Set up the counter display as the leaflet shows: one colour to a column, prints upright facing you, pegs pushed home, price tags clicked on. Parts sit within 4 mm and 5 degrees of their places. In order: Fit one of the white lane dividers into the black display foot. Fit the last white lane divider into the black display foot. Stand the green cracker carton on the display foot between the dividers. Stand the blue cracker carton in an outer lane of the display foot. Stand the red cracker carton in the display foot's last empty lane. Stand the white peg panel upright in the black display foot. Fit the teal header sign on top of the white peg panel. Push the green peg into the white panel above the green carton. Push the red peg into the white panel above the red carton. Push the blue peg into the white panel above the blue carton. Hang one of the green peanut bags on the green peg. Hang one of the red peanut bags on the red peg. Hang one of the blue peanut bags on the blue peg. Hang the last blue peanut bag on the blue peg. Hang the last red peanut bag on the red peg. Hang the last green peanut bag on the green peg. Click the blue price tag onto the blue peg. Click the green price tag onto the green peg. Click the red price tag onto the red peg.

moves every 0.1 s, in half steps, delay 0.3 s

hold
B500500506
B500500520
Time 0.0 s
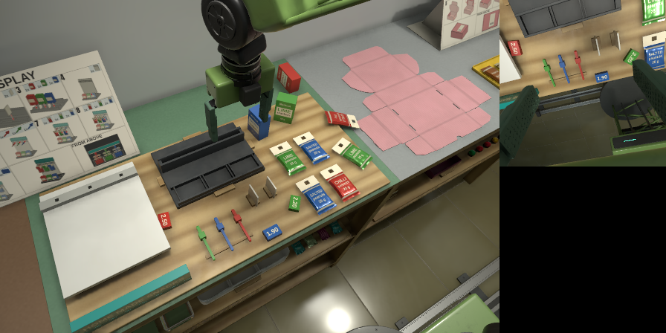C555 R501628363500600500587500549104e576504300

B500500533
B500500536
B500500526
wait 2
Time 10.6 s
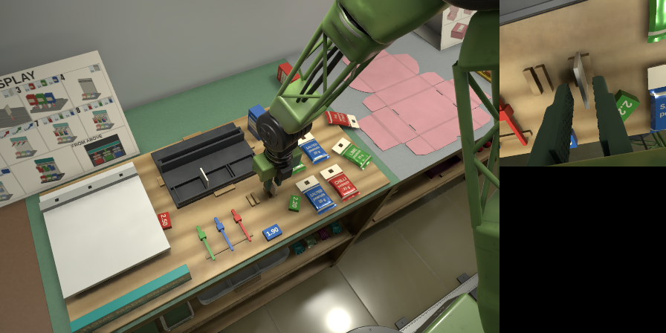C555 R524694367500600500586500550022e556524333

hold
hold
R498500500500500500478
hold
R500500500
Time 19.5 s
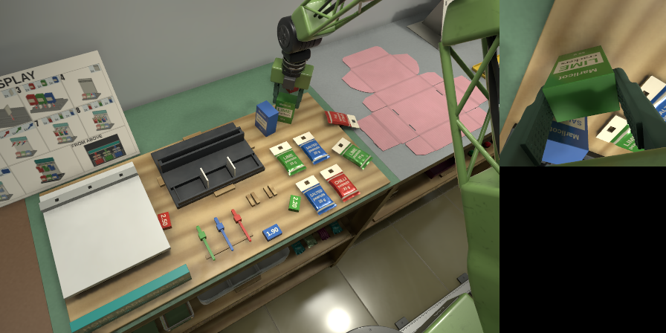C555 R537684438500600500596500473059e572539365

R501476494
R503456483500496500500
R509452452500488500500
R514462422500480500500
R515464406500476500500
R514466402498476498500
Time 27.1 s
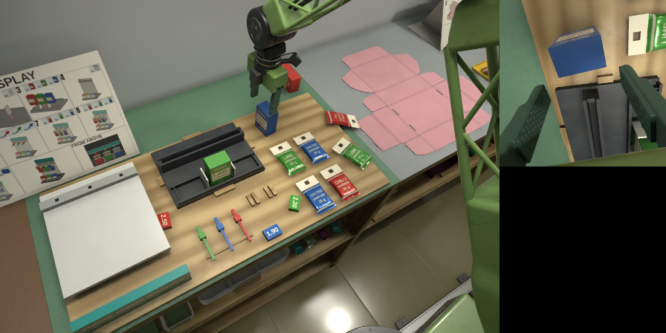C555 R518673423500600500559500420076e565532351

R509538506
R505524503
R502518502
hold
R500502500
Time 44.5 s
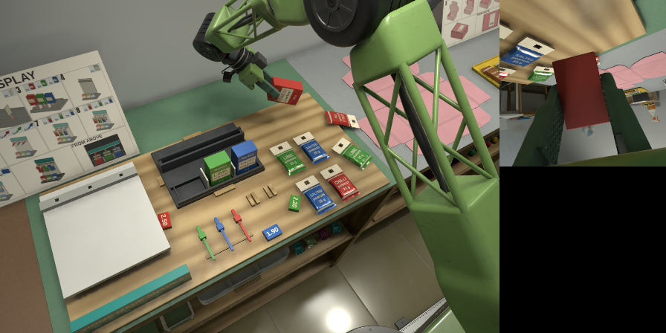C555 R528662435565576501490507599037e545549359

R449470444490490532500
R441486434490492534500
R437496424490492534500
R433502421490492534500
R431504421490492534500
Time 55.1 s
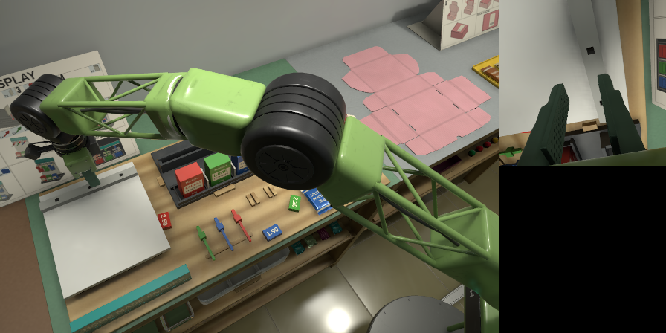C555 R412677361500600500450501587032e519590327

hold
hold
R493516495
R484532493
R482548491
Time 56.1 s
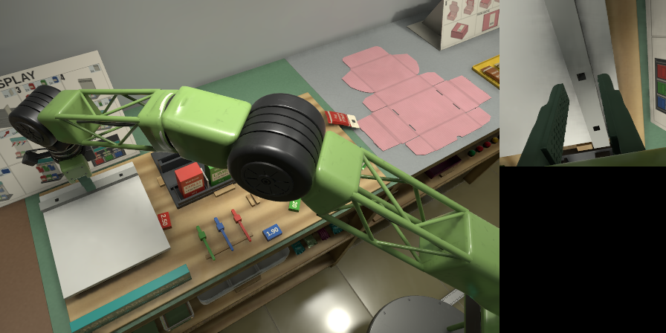C555 R407687360500600500450500587032e514600326

hold
hold
R500508500500500500490
R500508500500500500490
R500508500500500500490
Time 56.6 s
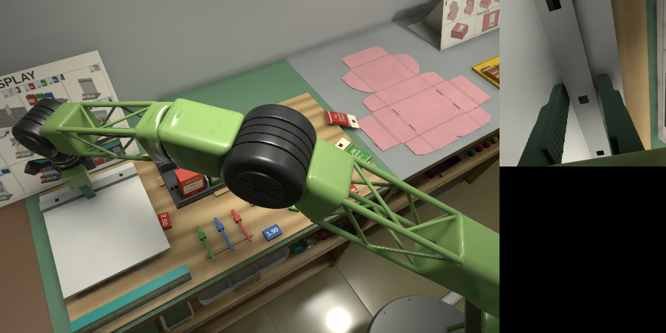C555 R406692360500600500450500587031e513602326

R500504500500500500476
hold
hold
R500492500
R500468500
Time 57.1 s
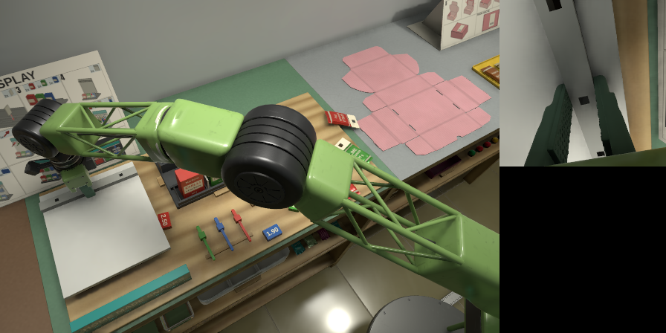C555 R406693360500600500450500587024e513602326

R507436505507500503500
R521408512516500509500
R532392521523500512500
R537390524527498513500
R537392526527498513500
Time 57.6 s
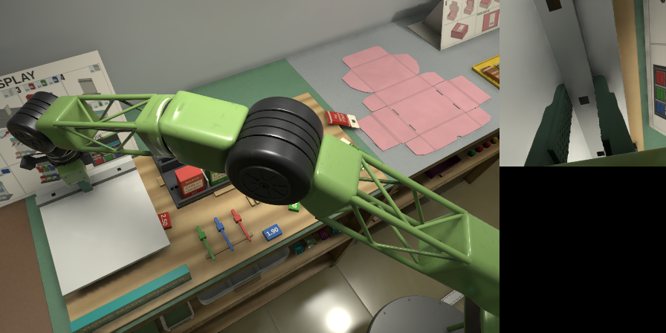C555 R407681361496600507450491586024e518591324

R539390525527500513500
R540390527529500515500
R539392525529500515500
R539390525529500513500
R539390525529500513500
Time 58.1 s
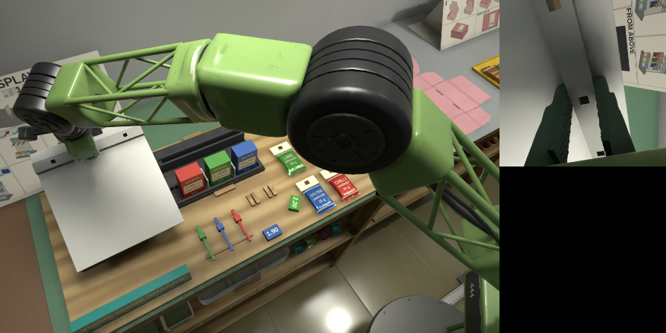C555 R417652369480592535453460579024e536559316

R539388523529500515500
R539388523529500515500
R539390523529500515500
R539392523529500515500
R543404525529502515500
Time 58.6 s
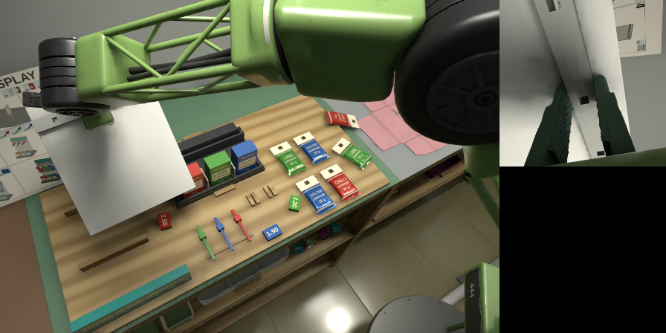C555 R428620376466571561462430560024e554538309

R547428526529502515500
R550460527527500515500
R554488527525500514500
R556508526522500510500
R556524526522500510500
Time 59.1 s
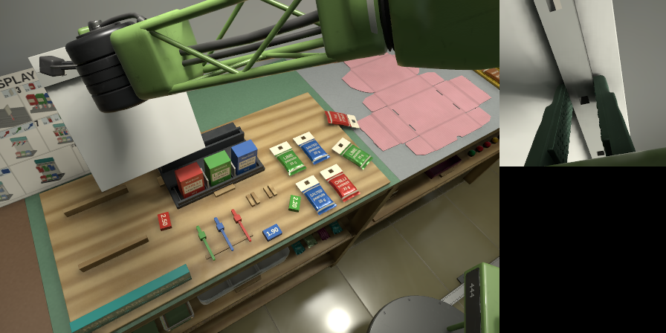C555 R439601382457548576473412540024e569525306

R560536528522500510500
R562546529523500512500
R569548530525500514500
R571550532527500513500
R571550530527500513500
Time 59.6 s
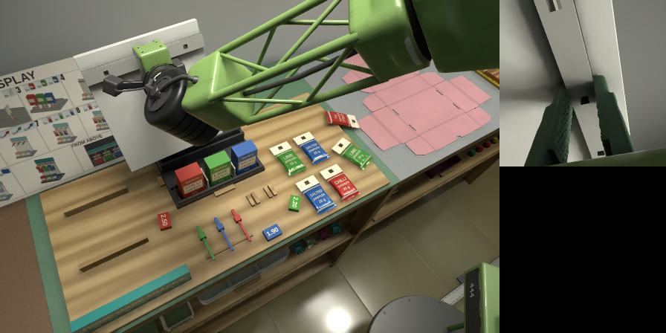C555 R455609390452524584484403519024e573523309

R555546520520500511500
R533542512511502506500
R513526506
R504510501502500500500
hold
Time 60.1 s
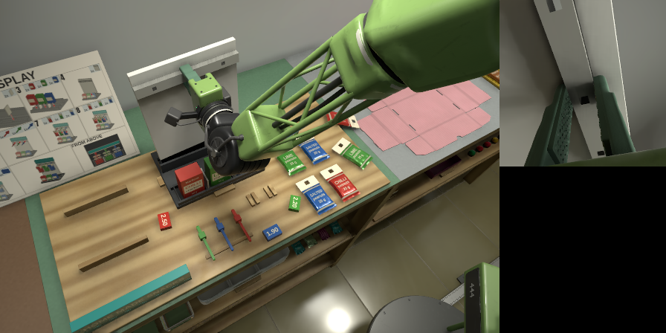C555 R471622397450501586495400498024e567529317

R500498500
hold
hold
hold
R500502502
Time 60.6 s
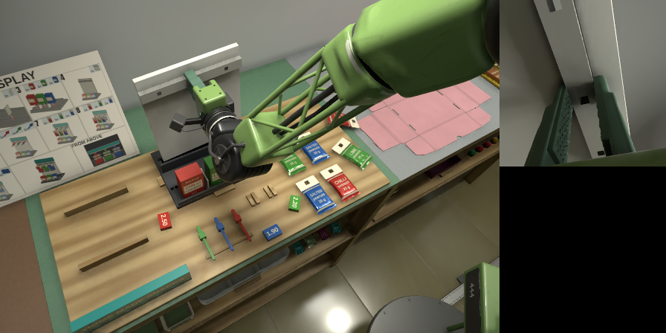C555 R471623397450501586495400498024e566529317

R500506502
R500508500
R500508498
R500510498
R498510498
R498506498500500502500
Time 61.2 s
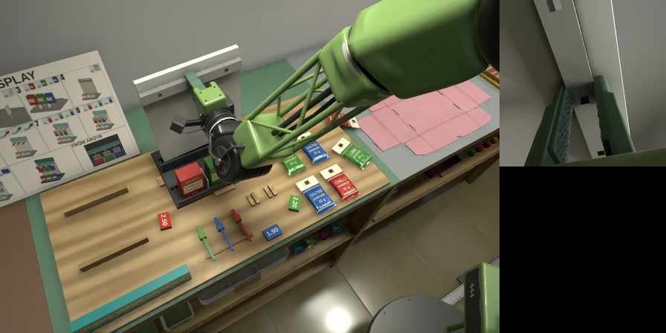C555 R471625397450501586495400498024e565531318

R495506497
R500506500501500504500
R505506503501500504500
R507506503499500504500
R505508503501500504500
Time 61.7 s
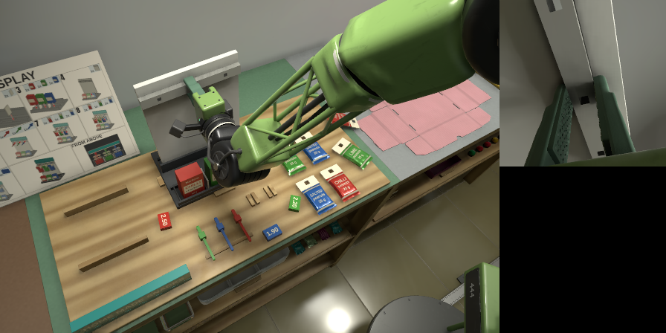C555 R471628397450500587496400498024e563532318

R505510503501502504500
R503508504
R502506502500500502500
R502510502
R502510502
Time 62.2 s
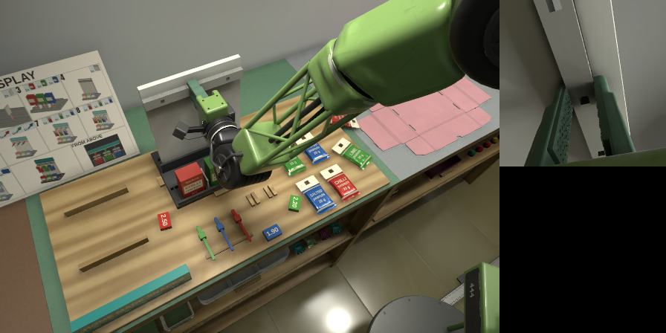C555 R472631398451500587499400499024e562534320

R502508502
R504506501
R504508501
R502508502
R502506502
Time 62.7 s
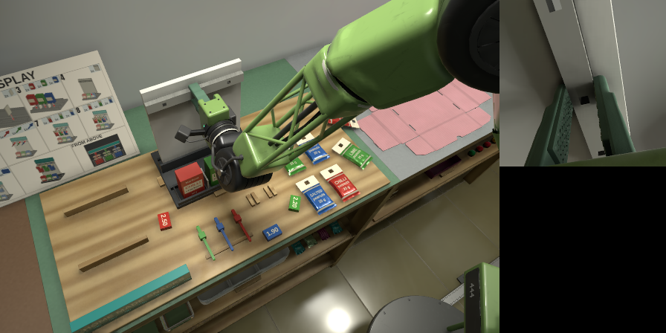C555 R473634398450500587499400500024e560535321

hold
hold
R500498500502500500500
hold
hold
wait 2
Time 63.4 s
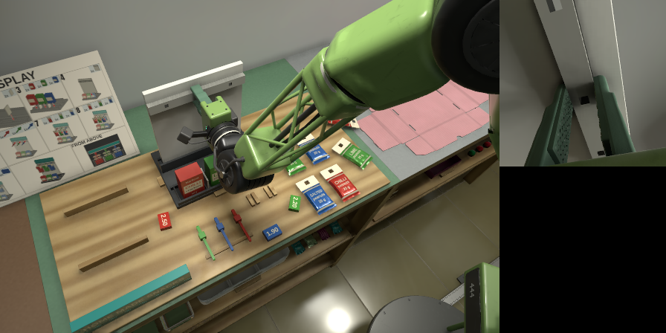C555 R473635398450500587500400500024e560536321

R500500500500500500510
R500500500500500500508
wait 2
R504500491
R513500473498502498500
R511506451493502495500
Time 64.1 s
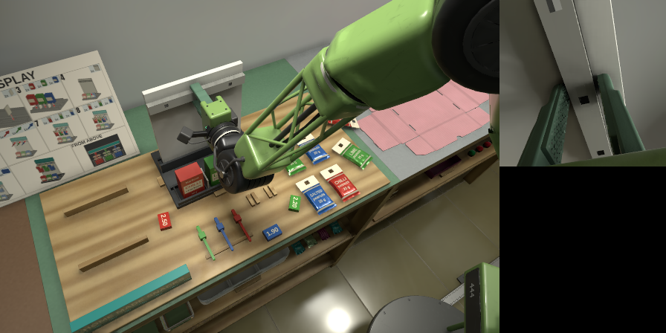C555 R473635398450500587500400500032e560536321

R498518435484500491500
R485530428475500486500
R476534423470500483500
R472536424468500481513
R472536424466500482500
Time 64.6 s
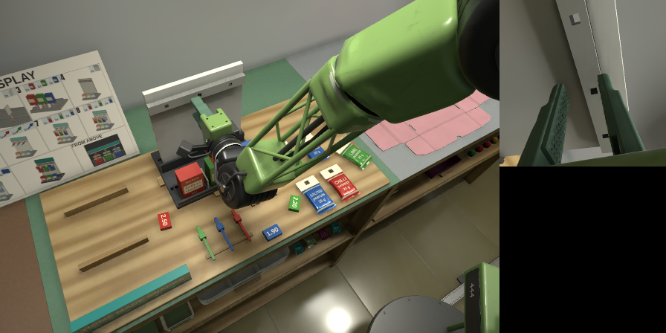C555 R473639382452516586492401514032e561532312

R471536422466500482500
R471536420466500482500
R473538420466500480500
R473536422468498479500
R473534422468498481500
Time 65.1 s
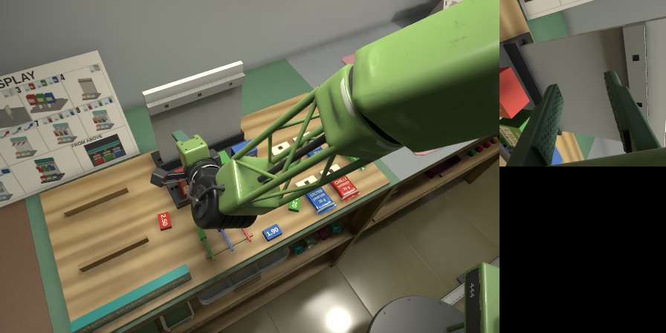C555 R466648363457546578477411540045e563528300

R476532423468500483500
R476530427468500483500
R477530429470500483500
R479528431473500485500
R479528431473500485500
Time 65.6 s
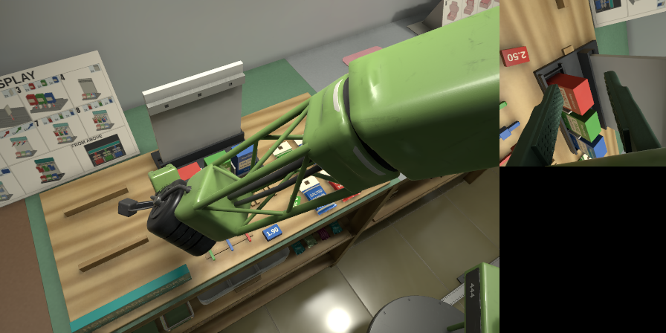C555 R458658340468575558462434565045e560529293

R479528431471500485500
R478528427470500483500
R480530424468500483500
R477532421468500481500
R477528419468500481500
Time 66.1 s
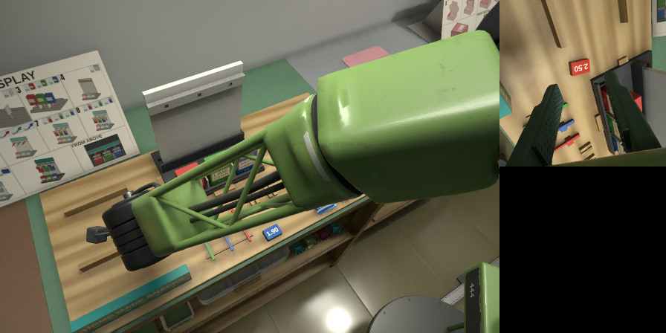C555 R453665322479590538455456578045e554534289

R479530417466500482500
R479526420467500484500
R482522434473500485500
R487516454482500489500
R495510474489500494500
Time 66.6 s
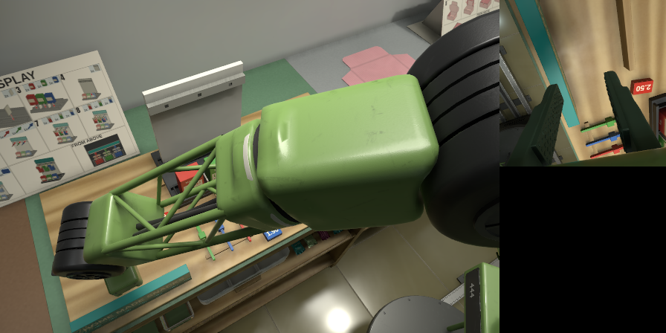C555 R447673299494599510450489586045e544543286

R501504492493500497500
hold
hold
R500500500
R502506500
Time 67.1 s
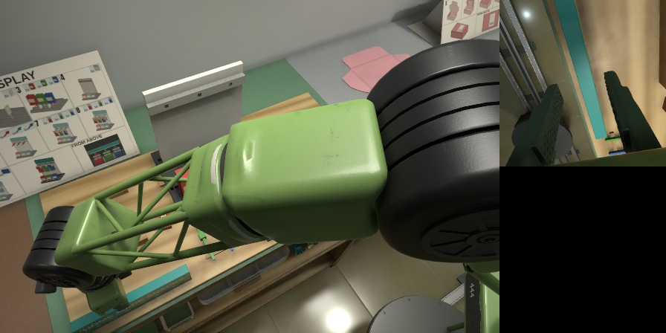C555 R445675292500600500450500586045e541547286

R504522501
R507542505
R509560506
R509566506
R509560504
R507546503
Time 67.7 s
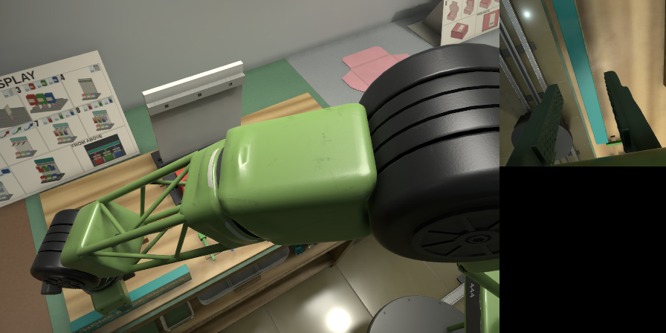C555 R446681293500600500450500586045e538550287

R504532501
R502518502
hold
R500500500
hold
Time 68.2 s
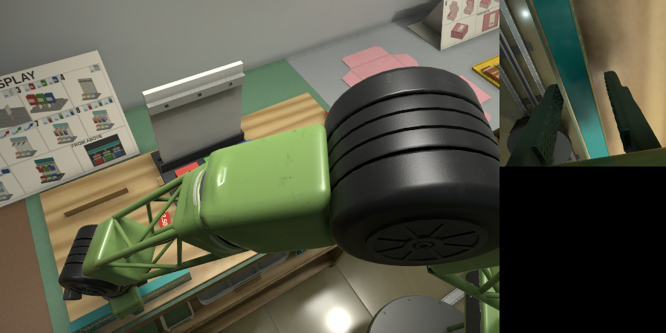C555 R448695294500600500450500586045e534554288

hold
R500500500500502500465
hold
hold
hold
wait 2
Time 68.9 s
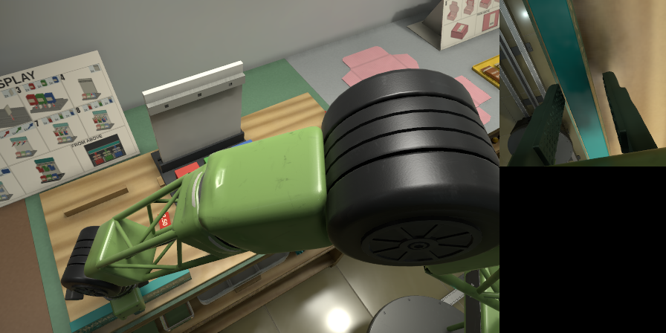C555 R448695294500600500451500587030e534554288

R500490502
R501466506
R506446521
R515440548
R519442572
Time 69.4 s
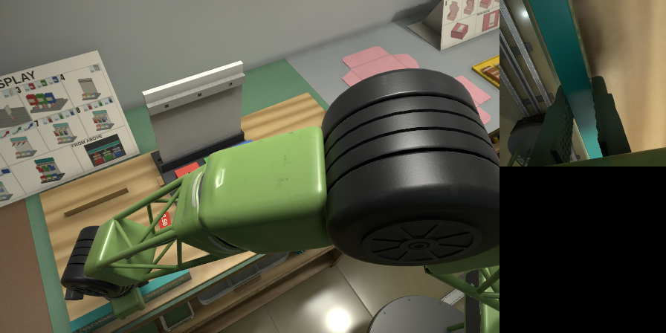C555 R448692295500600500451500587020e535553288

R521438583
R521440583
R523442583
R523442583
R521440582
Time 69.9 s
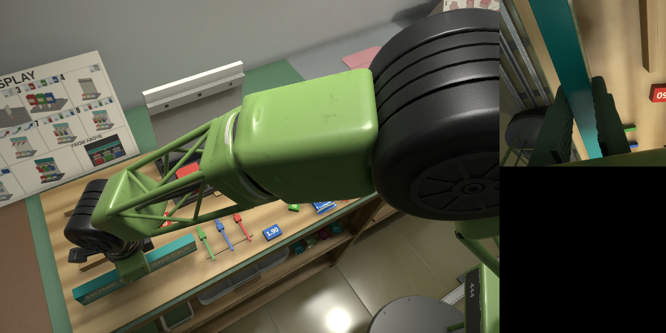C555 R452677311499600500451500587020e545543298

R521440582
R521442583
R523440583
R523440583
R521442583
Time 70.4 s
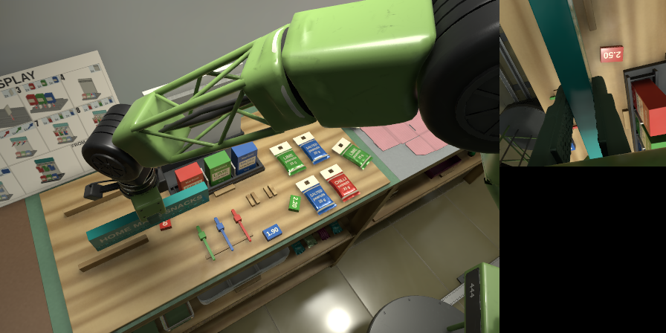C555 R459659336500600500451500587020e555536309

R521442583
R521442582
R523442581
R523442583
R521440583
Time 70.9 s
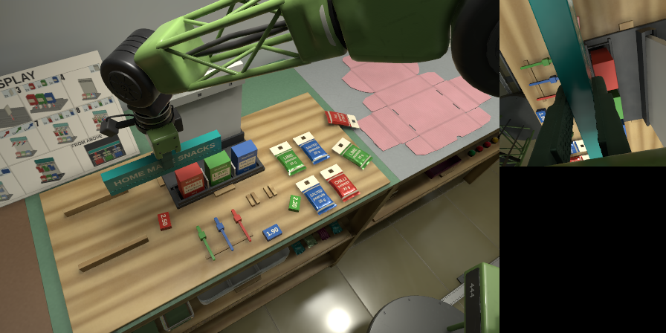C555 R464644357500600500450500587020e563532320

R521440583
R523442581
R523442581
R523442581
R519456570
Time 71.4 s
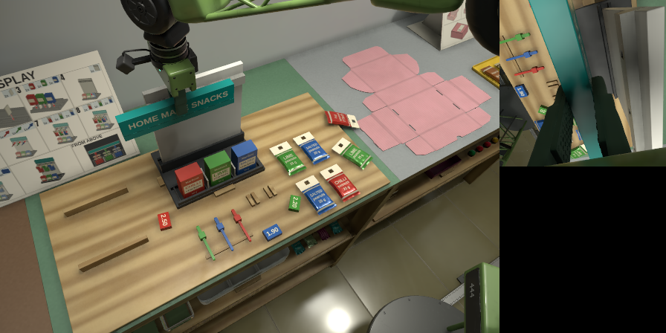C555 R470628379500600500451500587020e570531330

R512486543
R504506520
R501508506
R500502502
hold
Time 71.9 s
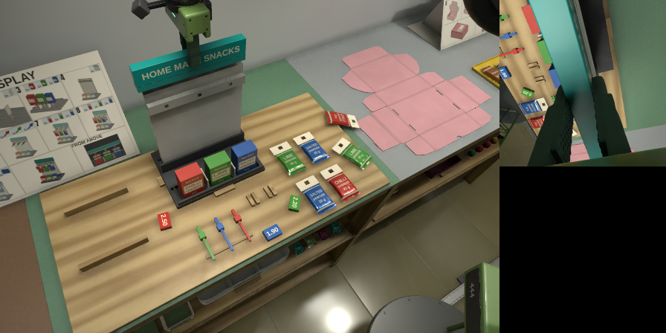C555 R475618397500600500451500587020e572533337

hold
R500502500
R500506500
R500510500
R500512500
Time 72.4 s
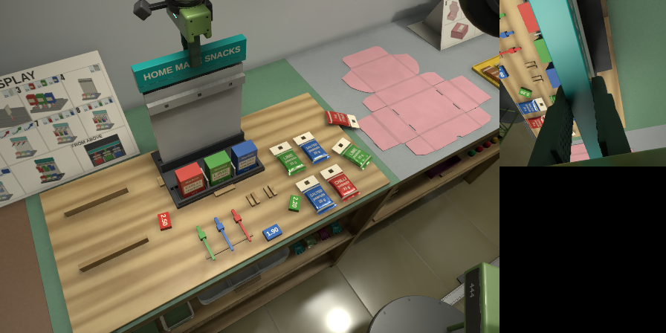C555 R475619397500600500451500587020e572533337

R500510500
R500510500
R500510500
R500512500
R500510500
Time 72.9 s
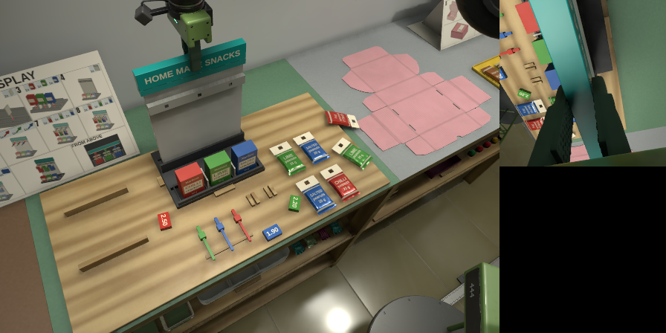C555 R475622397500600500451500587020e571533338

R500510500
R500508500
R500506500
R500504500
hold
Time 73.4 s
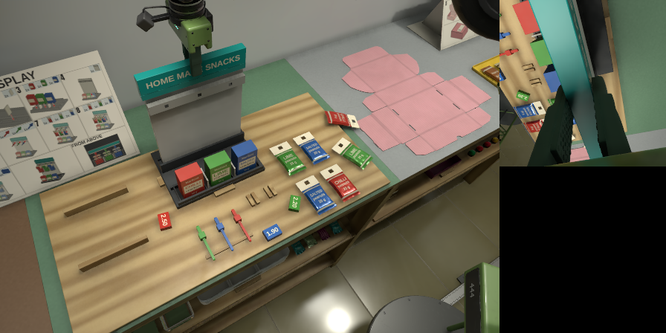C555 R475625397500600500451500587020e571534338

hold
R500502500500500500515
hold
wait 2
R500494500
R500478500
